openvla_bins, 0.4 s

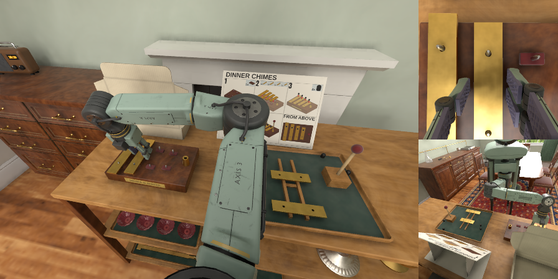R -260 45 660, 7 50 86, 98 12 -15, 46. Base. Camera 533, 0 -76 -65

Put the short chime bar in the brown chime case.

143 108 104 128 128 128 97 128 128 128
